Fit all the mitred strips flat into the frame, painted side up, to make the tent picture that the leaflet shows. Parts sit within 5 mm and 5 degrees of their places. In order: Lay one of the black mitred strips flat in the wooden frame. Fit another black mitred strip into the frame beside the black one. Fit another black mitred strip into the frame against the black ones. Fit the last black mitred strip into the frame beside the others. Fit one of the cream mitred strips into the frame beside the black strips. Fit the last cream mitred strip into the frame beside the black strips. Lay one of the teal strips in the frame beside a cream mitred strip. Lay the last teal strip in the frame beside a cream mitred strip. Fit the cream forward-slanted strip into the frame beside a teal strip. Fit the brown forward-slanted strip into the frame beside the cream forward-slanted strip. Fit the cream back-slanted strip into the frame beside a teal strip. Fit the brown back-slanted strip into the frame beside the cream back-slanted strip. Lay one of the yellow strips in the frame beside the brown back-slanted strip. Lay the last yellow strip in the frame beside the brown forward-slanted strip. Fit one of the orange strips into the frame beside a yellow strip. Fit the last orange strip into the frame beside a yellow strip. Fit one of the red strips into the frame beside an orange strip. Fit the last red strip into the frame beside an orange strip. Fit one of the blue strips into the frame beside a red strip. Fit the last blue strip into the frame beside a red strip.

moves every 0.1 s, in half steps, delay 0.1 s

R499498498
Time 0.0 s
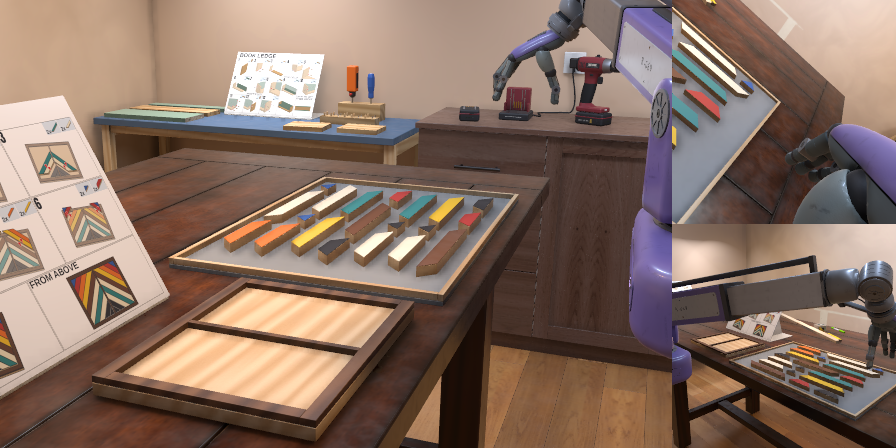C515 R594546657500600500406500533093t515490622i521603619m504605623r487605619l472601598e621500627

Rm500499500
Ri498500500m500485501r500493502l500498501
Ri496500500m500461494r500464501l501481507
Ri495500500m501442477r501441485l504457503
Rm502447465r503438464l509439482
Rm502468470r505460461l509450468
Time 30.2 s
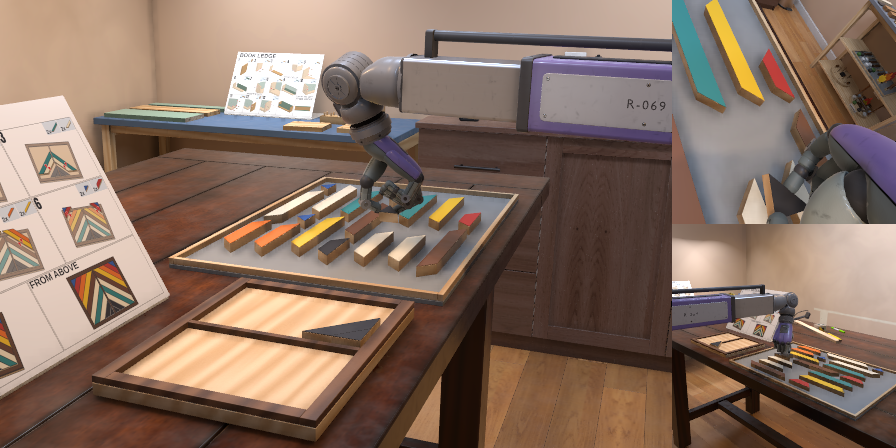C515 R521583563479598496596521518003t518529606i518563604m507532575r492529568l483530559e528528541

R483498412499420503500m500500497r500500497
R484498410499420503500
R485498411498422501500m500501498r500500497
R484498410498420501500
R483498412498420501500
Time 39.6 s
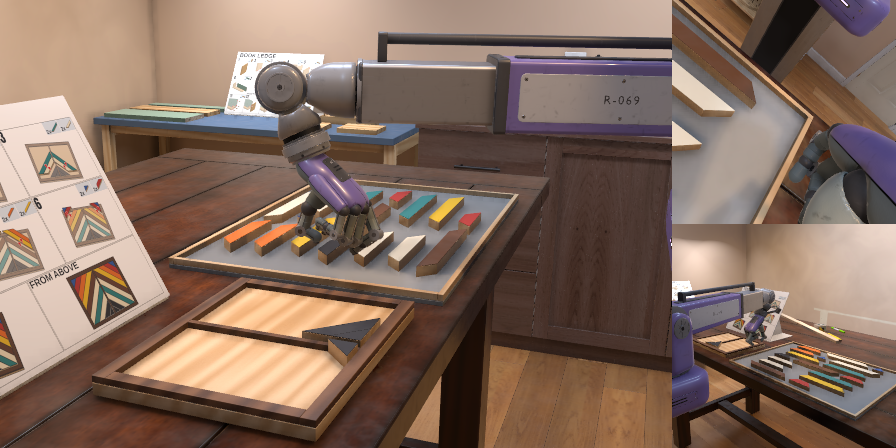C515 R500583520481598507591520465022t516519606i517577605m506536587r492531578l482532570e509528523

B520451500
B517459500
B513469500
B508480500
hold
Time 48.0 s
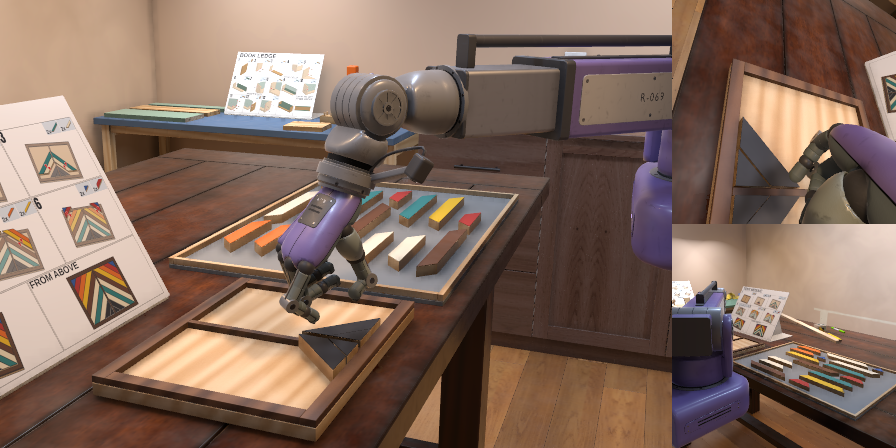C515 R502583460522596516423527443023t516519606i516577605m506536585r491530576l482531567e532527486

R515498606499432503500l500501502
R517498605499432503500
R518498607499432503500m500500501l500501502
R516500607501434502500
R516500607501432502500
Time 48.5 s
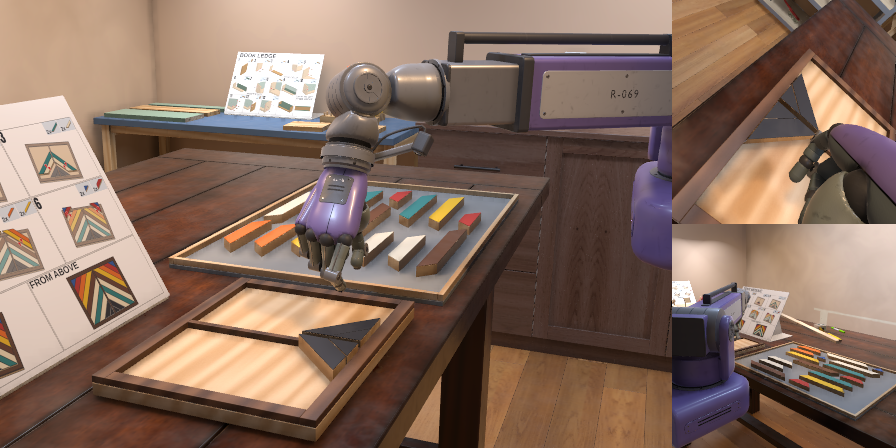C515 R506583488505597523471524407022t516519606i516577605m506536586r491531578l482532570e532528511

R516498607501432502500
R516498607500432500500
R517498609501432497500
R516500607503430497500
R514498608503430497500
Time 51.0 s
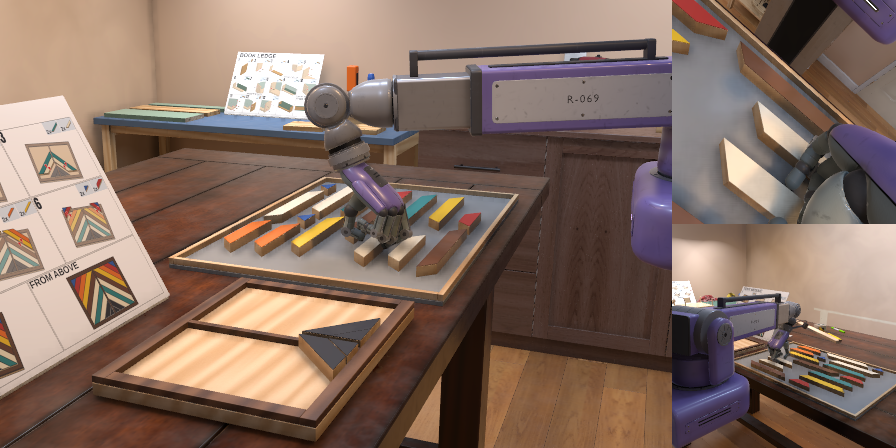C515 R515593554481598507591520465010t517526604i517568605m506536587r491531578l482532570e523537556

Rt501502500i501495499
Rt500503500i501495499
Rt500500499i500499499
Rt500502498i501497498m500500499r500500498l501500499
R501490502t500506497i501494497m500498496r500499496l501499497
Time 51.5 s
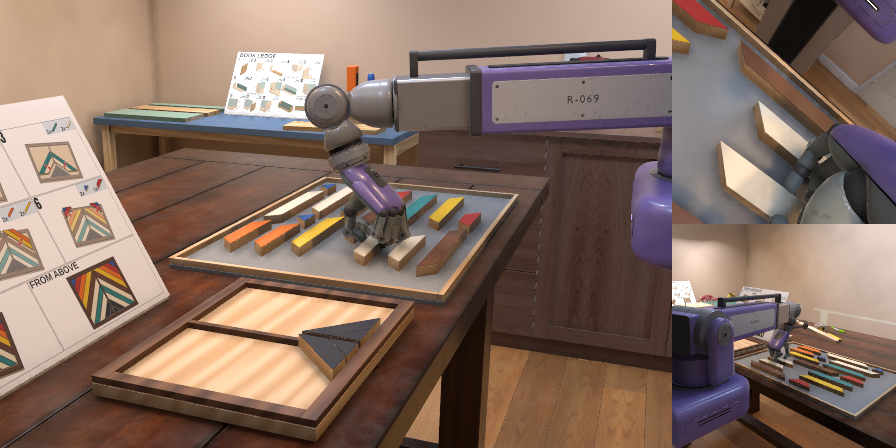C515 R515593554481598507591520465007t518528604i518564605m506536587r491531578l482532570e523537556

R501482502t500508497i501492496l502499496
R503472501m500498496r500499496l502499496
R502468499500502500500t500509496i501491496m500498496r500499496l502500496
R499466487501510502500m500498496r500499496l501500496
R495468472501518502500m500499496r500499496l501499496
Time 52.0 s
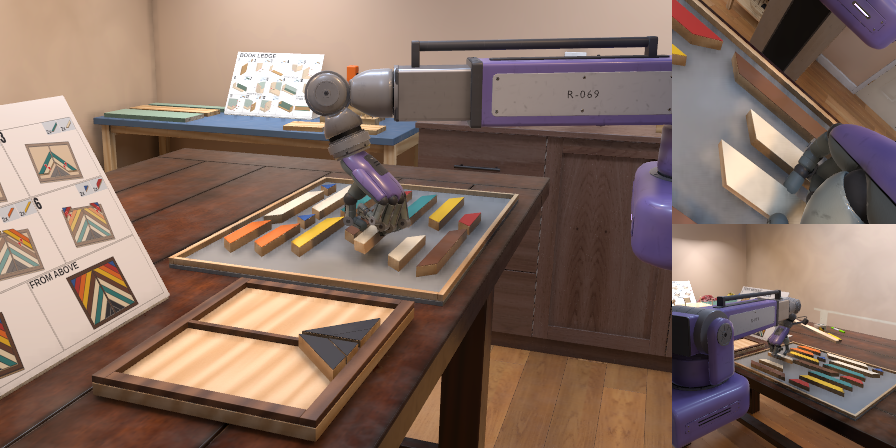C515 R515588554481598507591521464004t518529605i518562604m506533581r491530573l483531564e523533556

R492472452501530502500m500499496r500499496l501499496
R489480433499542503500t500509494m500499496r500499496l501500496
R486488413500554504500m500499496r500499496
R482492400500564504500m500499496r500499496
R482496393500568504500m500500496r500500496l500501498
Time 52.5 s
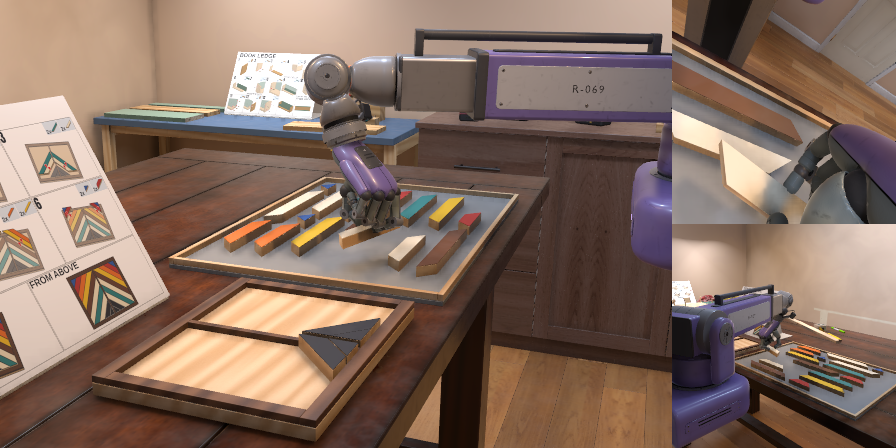C515 R512583538482597515573523436003t518529606i518563604m507532575r492528568l484531558e523528548

R481498391498570505500
R481498390498570505500
R479496390497570503500i501492497m500501498r500500497
R480498392496568501500
R477498391496568501500
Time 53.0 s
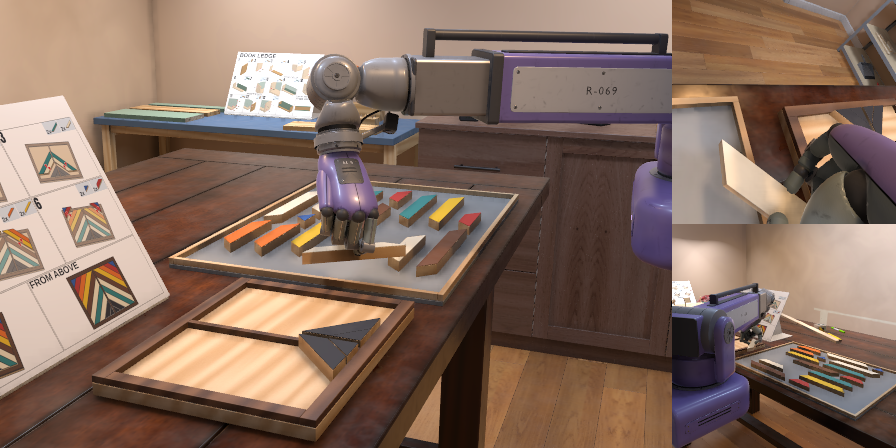C515 R506583511492597524524525406003t518530606i518563605m507532571r492529565l483531556e525527531

R478498393498568501500
R478498393499568498500
R479498390499568498500
R479498390499568498500
R478498395500568500500
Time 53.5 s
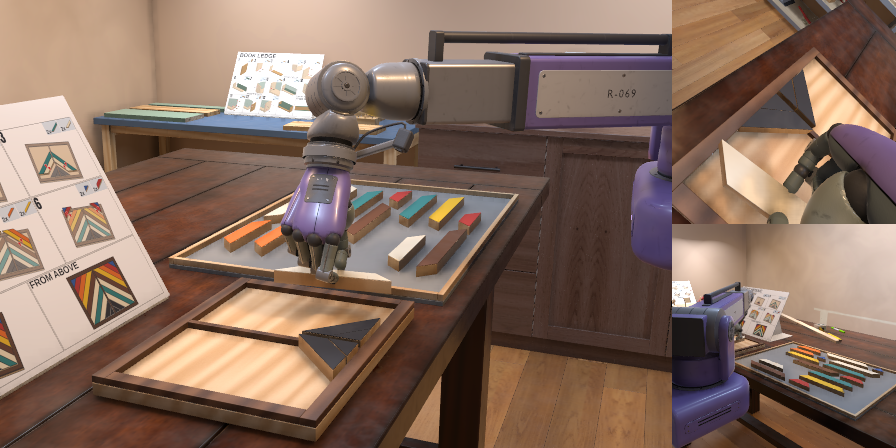C515 R501583484509597525468526409003t518530605i518563605m507533570r492528565l483531556e526527510

R478500393500568500500
R478500395500568500500
R480502394500568500500
R482506408500560500500
R485510422500550500500
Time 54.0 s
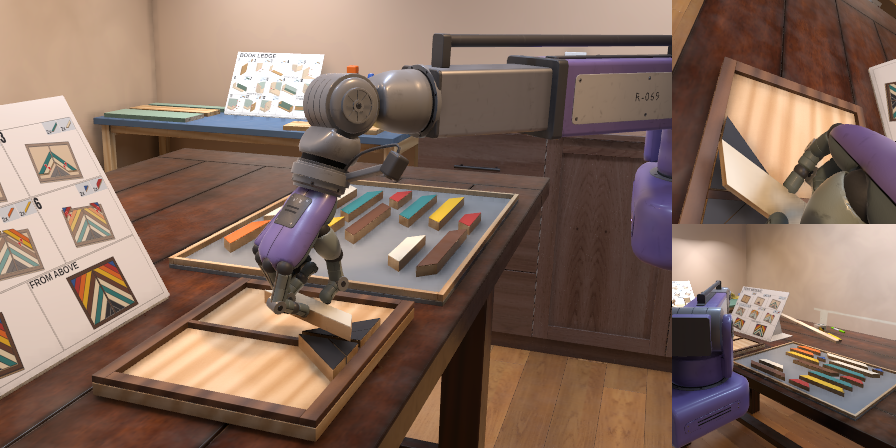C515 R496583457523596517424528442003t518530605i518563605m507533570r492528565l483531556e525527484

R488510442500538500500
R493508460501526502500
R498504479499514503500
R500500494
hold
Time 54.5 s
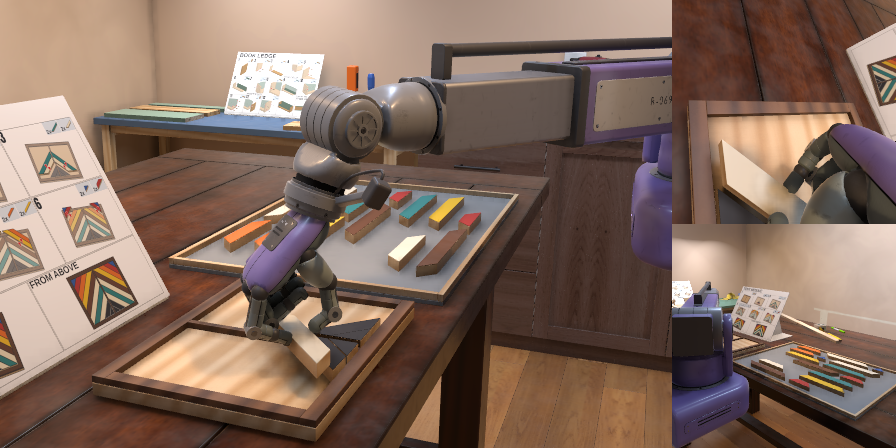C515 R493586446526596510412528463003t518530605i518563605m507533570r492528565l483531556e524529469

hold
R500508500501500497500t500509493i501492497m500500499
R499516498503500497500
R502520499
R503514503
R506508504
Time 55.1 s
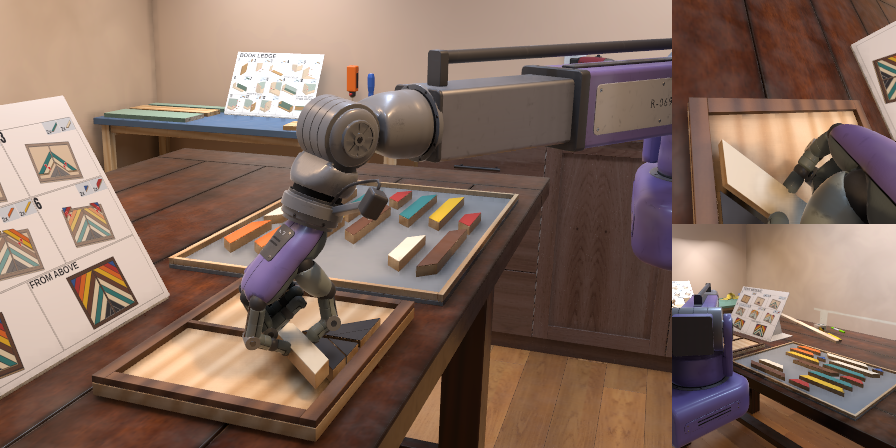C515 R493588445528595512412530463003t518530605i518563605m507533570r492528565l483531556e523532468

R506504504
R508502503
R508500503
hold
hold
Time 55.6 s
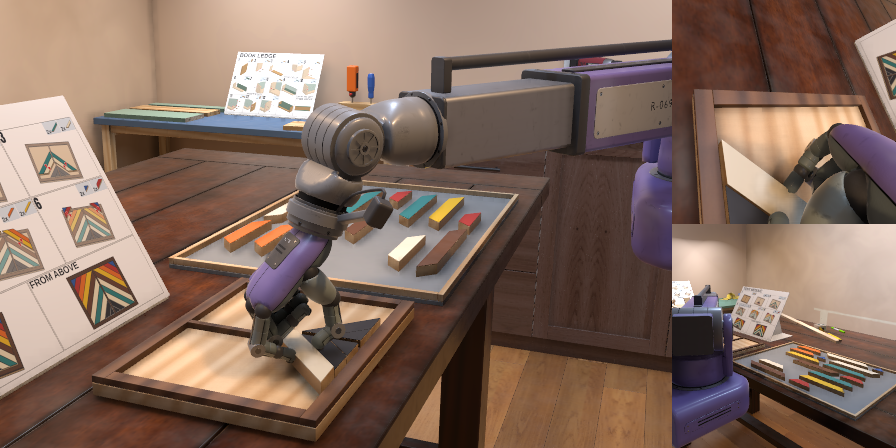C515 R494590446527595511412530463003t518530605i518563605m507533570r492528565l483531556e525533469

R503500503t500507496i501494498
Rt500502498i500498499r500500499
Rt500499500i500501500r500499500
R503496503r499500500
R503488503t500498500i500501500r500500499
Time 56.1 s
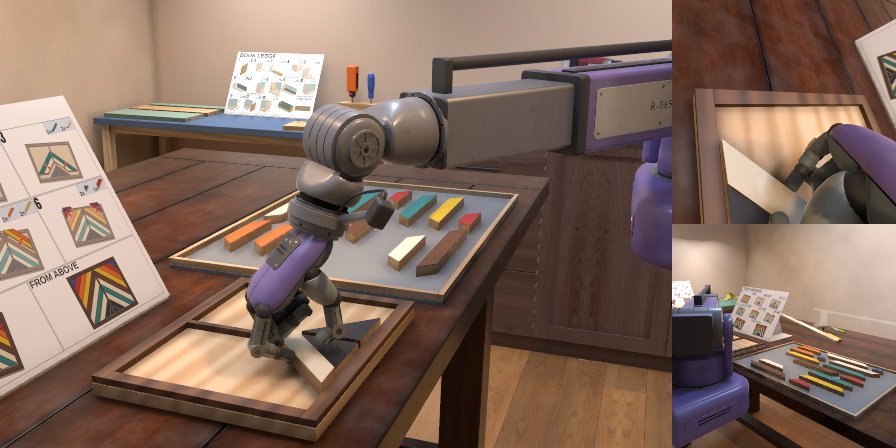C515 R495590446527595511412530463004t518530605i518565605m507533570r492528565l483531556e525533469

R501480502t500498500r500500499
R501474502t500496500i500503500
R501470504t499494500i499507500m500500505r500500503l500499504
R506474515500492500500t499492501i499509500m500501511r500500505l499500505
R511482528500482500500t499493501i499508500m500502511r500502508l499500509
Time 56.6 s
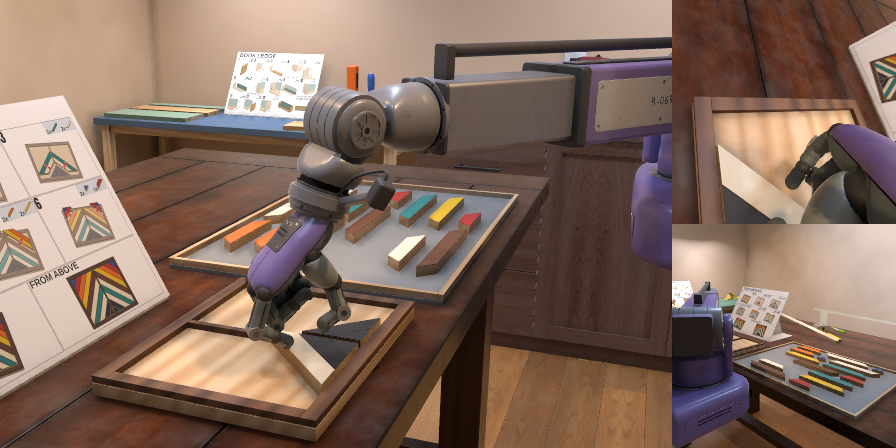C515 R495585446527595512412530463012t517524605i517570606m507532572r492528567l483531558e525529469

R516486547499468503500t499496501m500503510l500500505
R520490563499458503500m500503507r500501504l500501508
R527494582499446503500m500502505r500501503l500501506
R533496595498438501500r499501503l500501506
R535496602499434503500r499501502l500501502
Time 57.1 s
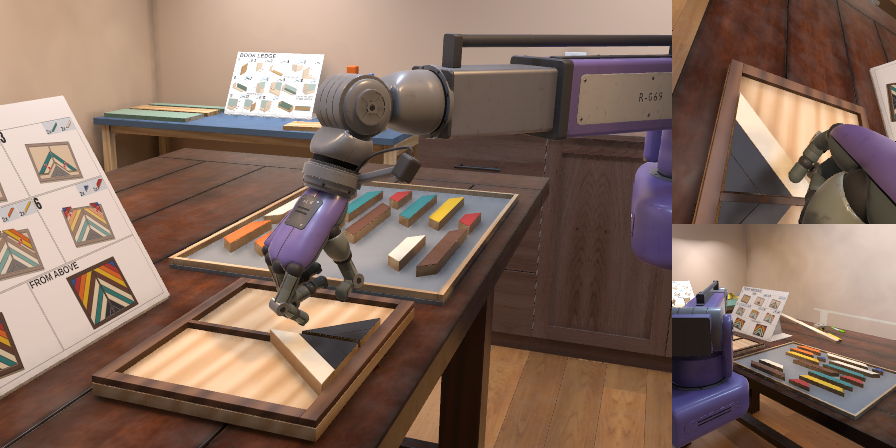C515 R499583459521596518426528439022t516519606i517576606m507536585r492530575l482531567e528527483

R534498603499434503500m500500501r499501502l500501502
R534498605499434503500
R534498605499432503500
R537498606499432503500
R534500605498434501500
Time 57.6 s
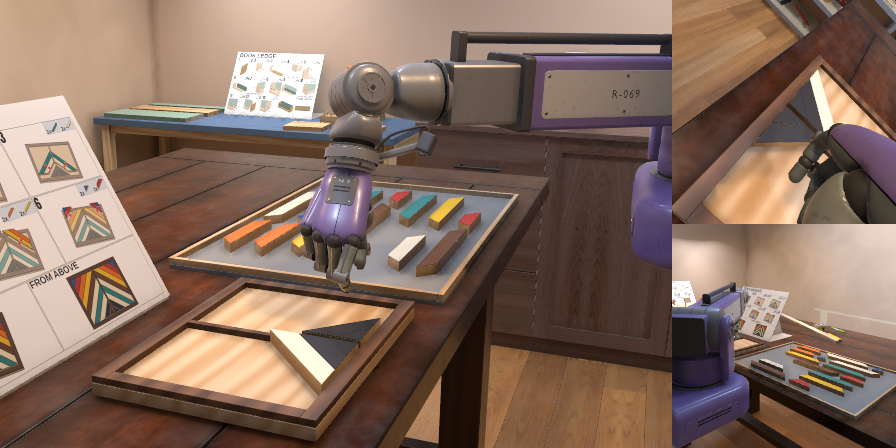C515 R508583487503597525476525406022t516519606i517576606m507536587r491531578l482532570e533527508

R535500607500432500500
R535498607502432499500
R535498607502432499500
R533498607503430497500
R533500607502430495500
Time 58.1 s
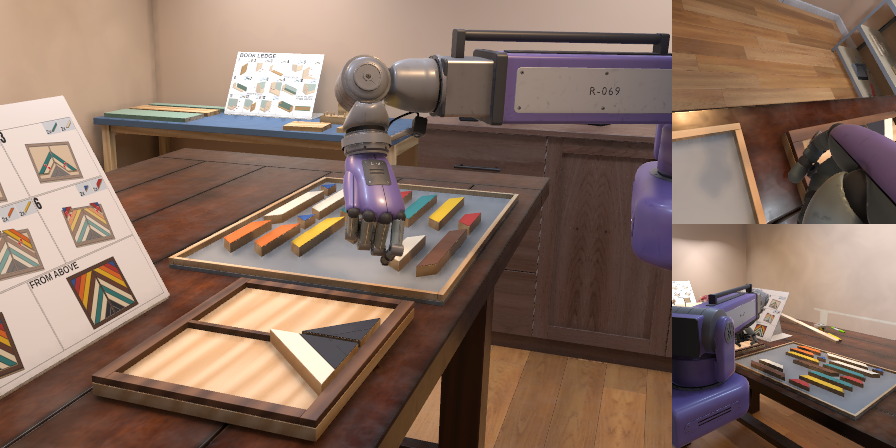C515 R515583510489597521527524407022t516519606i517576606m507536587r491531578l482532570e535527529

R533500607503430492500
R533504607503430492500
R532508605502432493500
R528514594502440495500
R524518579502450495500
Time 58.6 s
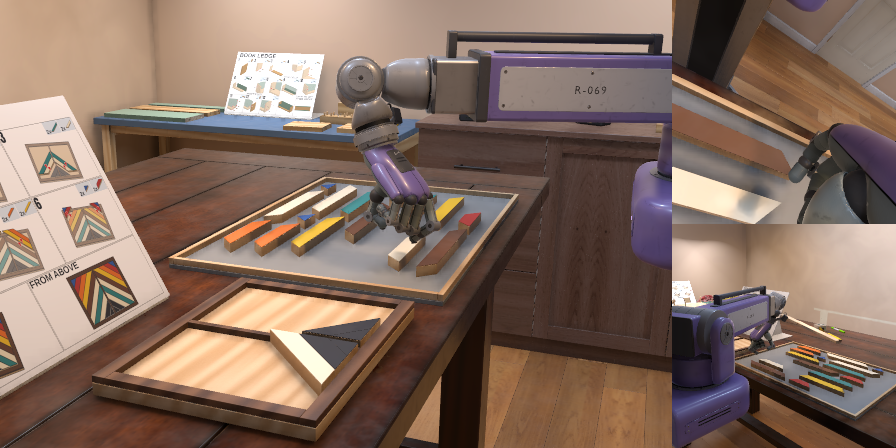C515 R524584538481598511579522443022t516519606i517576606m507536587r491531578l482532570e535529545

R519520561503462497500
R513518544503474497500
R508512525504486499500
hold
hold
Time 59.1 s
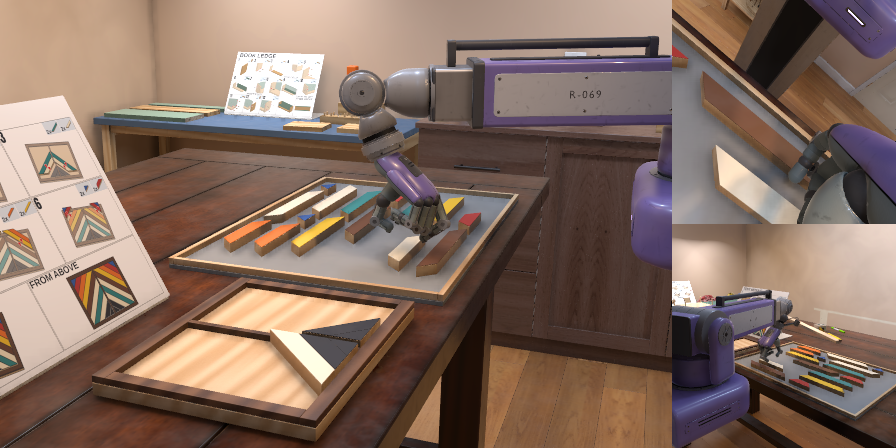C515 R528588549481598507591521465022t516519606i517576606m507536587r491531578l482532570e536532552

hold
R501506502t501503499i500496500
R501514504t501504498i501495499
R503520503t501504498i501495499
R503520501t501504499i501495500
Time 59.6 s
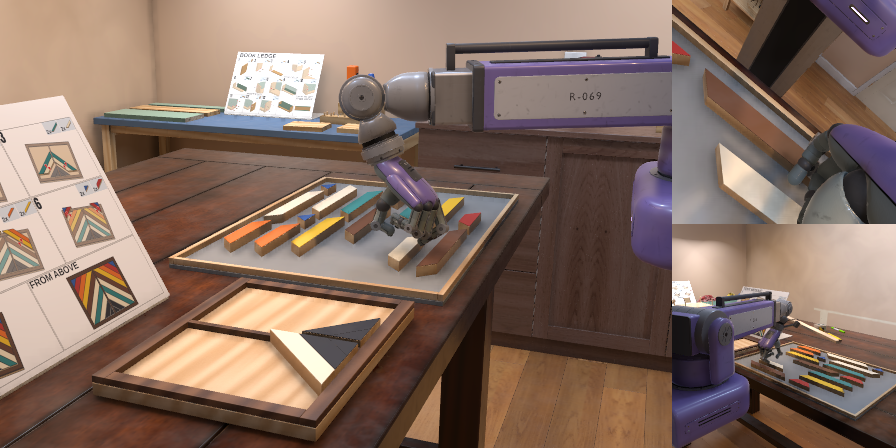C515 R528590550481598507591521465019t517521605i517574606m507536587r491531578l482532570e536534552

R503516501t500505499i500495500
R501510502t500504500
Rt500503500i500495500
Rt501502500i501495499
Rt501502500i501495499
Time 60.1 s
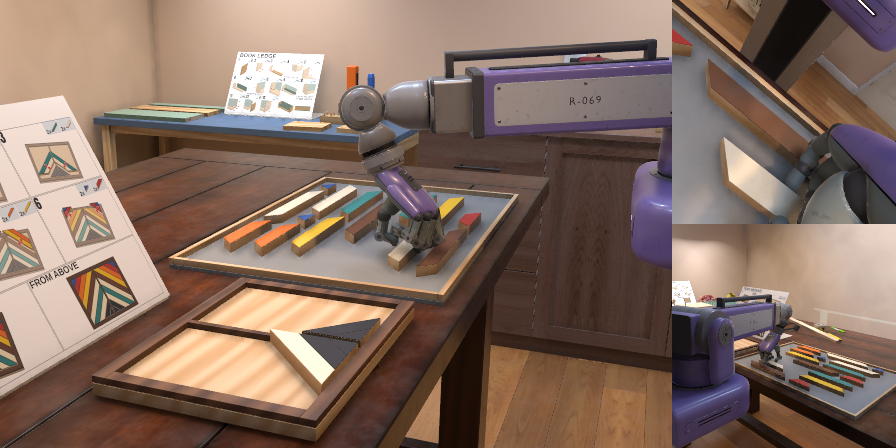C515 R528594550481598507591521465009t517527604i518567605m507536587r491531578l482532570e536537552

Rt500503500i501495499
Rt500500499i500499500
Rt500503498i501496498m500499498r500499497l501500499
R501492502t500507497i501494497m500498496r501499496l501499496
R503482501t500508497i501493496m500498496l502499496
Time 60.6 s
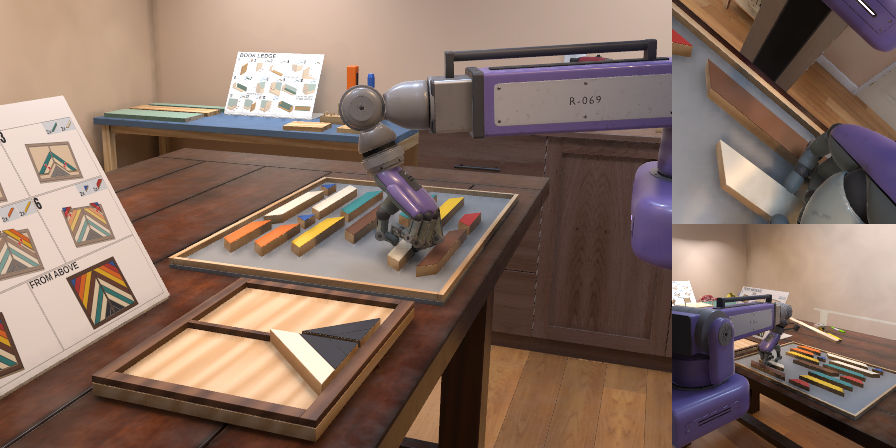C515 R528593550481598507591521465006t518528604i519563605m507536586r491531577l482532569e536537552

R503472501t500509496i501491496m500498496r500499496l502499496
R502468499m500498496r500499496l502500496
R498466494500510500500m500498496r500499496l501499496
R495468487500522500500m500499496r500499496l501499496
R491472476499536503500m500499496r500499496l501499496
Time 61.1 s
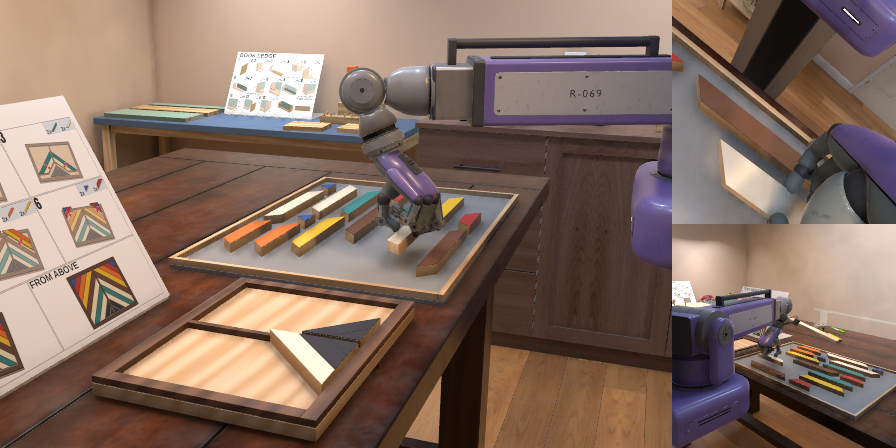C515 R527586549481598508590521461003t518529605i518563604m507532579r492530572l483531563e536532552

R487480466500550504500m500499496r500499496
R483488455500564504500m500499496r500499496l500500498
R480492448500576504500t500509494m500500496r500499496l500501498
R480496443499582503500
R480498443497582503500
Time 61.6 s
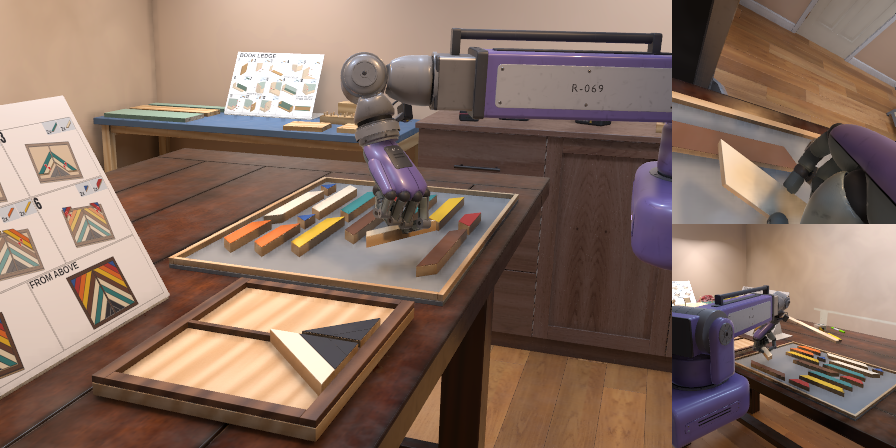C515 R523583538485597518558523422003t518529606i518563604m507532573r492528567l483530558e536528549

R480498443497582503500m500500497r500500497l500500499
R478498444497582503500
R478498444499582503500
R478498444498580501500
R480498443498580501500
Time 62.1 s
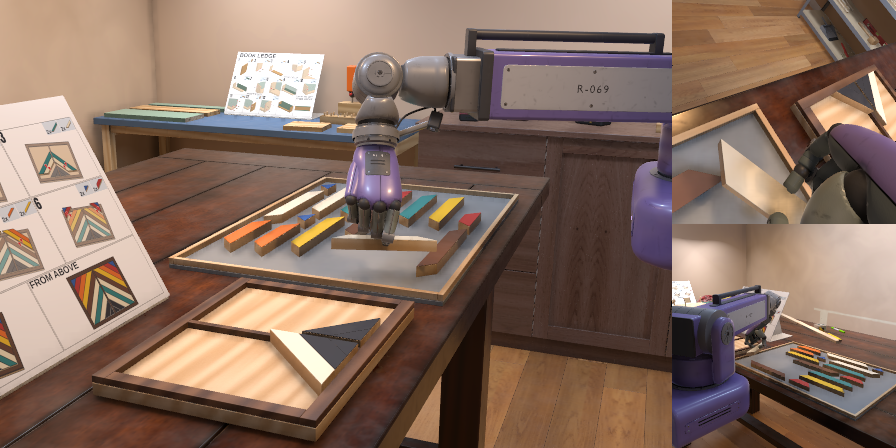C515 R518583524500597524493524403003t518530605i518563604m507532570r492528565l483531556e541528543

R480498443497580499500
R480498443497580499500
R481500445499580498500
R482500447500582500500
R481498445500582500500i501492497m500501500r500501498
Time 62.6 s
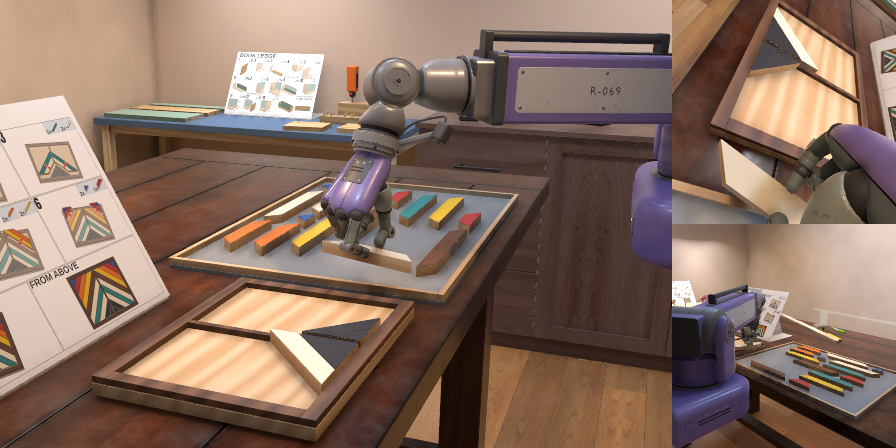C515 R513583510517597518433525430003t518530605i518563604m507532570r492528564l483531556e544528530

R483498444500580500500
R483498444502580499500
R485498446502580499500
R485498446500582500500
R485498446498582501500
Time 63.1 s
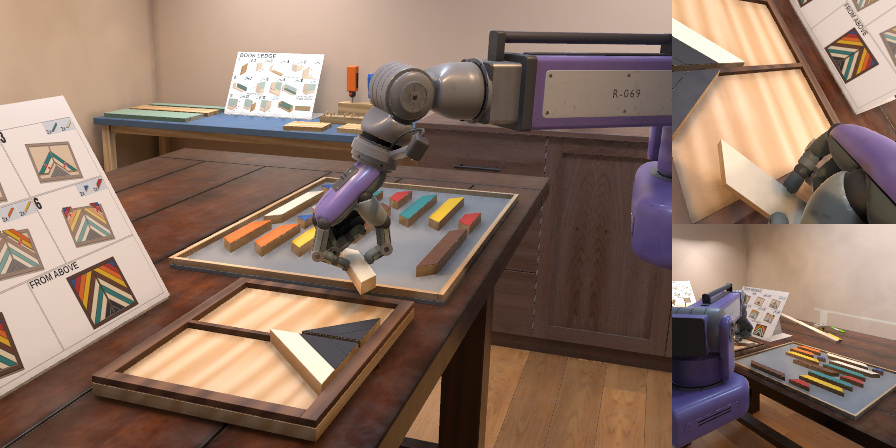C515 R509583496526596503404526489003t518530605i518563605m507533570r492529564l483531556e545527512

R485498446500582500500
R487498445499580498500
R489500444499582498500
R490502446497582499500
R490502448498578501500
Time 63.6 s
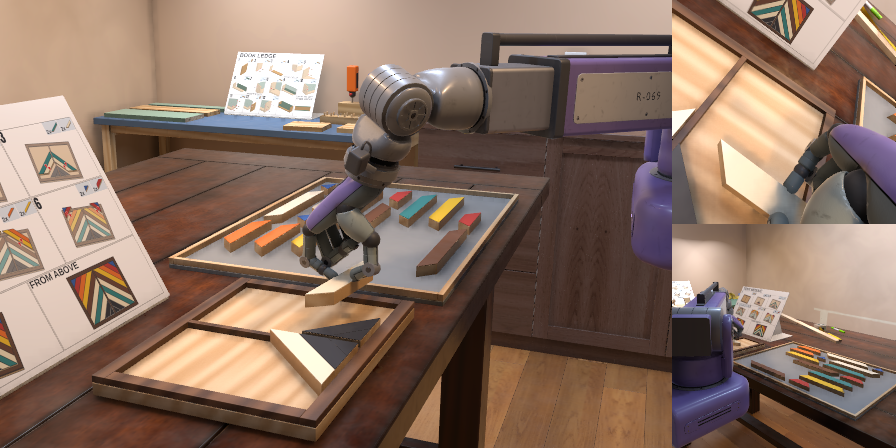C515 R505583481523596484421528554003t518530605i518563605m507533570r492529564l483531556e540527492

R492506452500570500500
R495508459500560500500
R495510470497544499500
R496508480497532499500
R498504490500518500500t500509493i501492497
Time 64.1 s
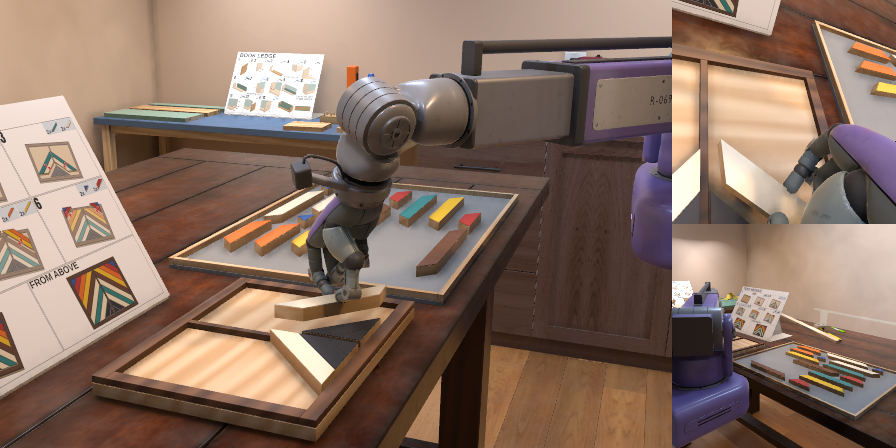C515 R502585470511596474458528586003t518530605i518563605m507533570r492529564l483531556e533529476

R501500497500506500500
hold
hold
R503508501502500499500
R503516501
